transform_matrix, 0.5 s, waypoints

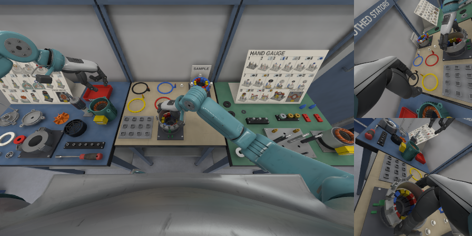R 419 36 103, 0 0 -100, 55 83 0, 96, tips 16 -18 120, 22 112 121, 4 110 124. L 481 324 253, 0 0 -100, -71 71 0, 14, tips 15 -26 125, 15 -68 126, 6 -43 74. Base. Camera 110 0 612, 51 0 -86, 0 -100 0
right matrix: -0.834 0.552 0.001 0.419 0.552 0.834 0.003 0.036 0.001 0.003 -1.000 0.103; gripper: 0.096; thumb: 0.016 -0.018 0.120; index: 0.022 0.112 0.121; middle: 0.004 0.110 0.124
left matrix: -0.707 -0.707 0.003 0.481 -0.707 0.707 0.000 0.324 -0.002 -0.002 -1.000 0.253; gripper: 0.014; thumb: 0.015 -0.026 0.125; index: 0.015 -0.068 0.126; middle: 0.006 -0.043 0.074
base: 0.000 0.000 0.000

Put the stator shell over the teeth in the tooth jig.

right matrix: -0.842 0.539 0.002 0.417 0.539 0.842 -0.001 0.036 -0.002 0.000 -1.000 0.083; thumb: 0.013 -0.007 0.122; index: 0.021 0.098 0.125; middle: 0.004 0.102 0.124
left matrix: -0.707 -0.707 0.003 0.481 -0.707 0.707 0.000 0.324 -0.001 -0.002 -1.000 0.254; index: 0.015 -0.067 0.126; middle: 0.006 -0.044 0.074
